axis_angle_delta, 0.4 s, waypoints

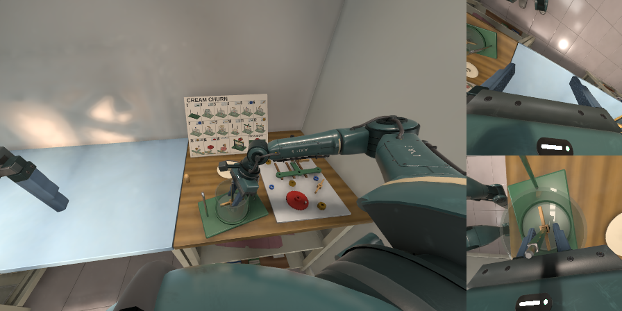R 400 -170 926, 2 37 -93, 100 -7 0, 34. L 338 214 1201, 0 0 -100, 0 100 0, 110. Base. Camera 106 -35 1411, 69 -31 -66, -42 -91 0

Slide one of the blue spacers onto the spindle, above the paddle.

right position: 0.1 -1.4 9.7; rotation: 0.25 -0.06 0.97 2.1; gripper: 3.7
left position: 0.0 0.0 0.0
base: 0.0 0.0 0.0
